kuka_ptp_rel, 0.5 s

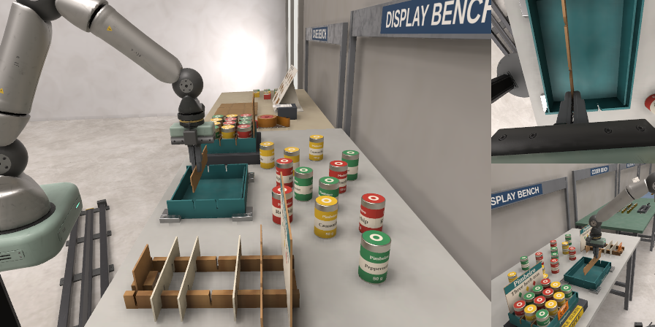R joints -21 21 -24 112 11 49 -84, 498 11 119, 0 0 -100, 97 -25 0, 2. Torso joints 479. Base. Camera 467 -835 449, 18 91 -36, 98 -21 -5

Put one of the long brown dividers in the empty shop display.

PTP_REL {A1 -0.99, A2 0.03, A3 0.43, A4 -0.05, A5 -0.16, A6 -0.06, A7 1.51}
GRIP(0.0)
